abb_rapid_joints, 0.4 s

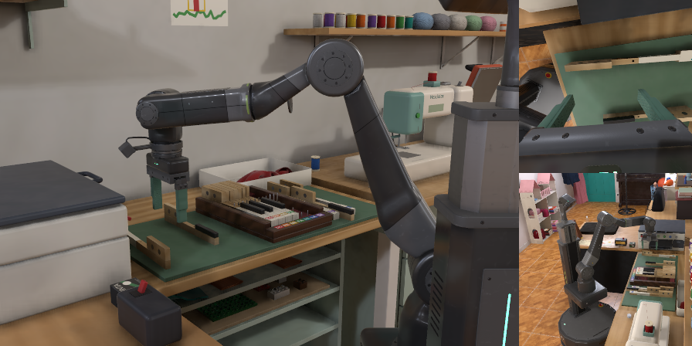R joints -80 36 60 0 84 -47, 225 546 111, 1 0 -100, 81 59 0, 103. Torso joints 226. Base. Camera -905 351 469, 97 0 -24, 0 -100 0
MoveAbsJ [-79.8,36.0,60.2,-0.4,83.8,-46.5], vmax, fine, tool0;
g_MoveTo 103.1;
Set_torso [226.1];
Set_base [0.0,0.0,0.0];

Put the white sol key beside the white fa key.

MoveAbsJ [-85.1,38.2,61.3,0.1,80.6,-40.8], vmax, fine, tool0;
Set_base [-0.1,-0.2,0.0];
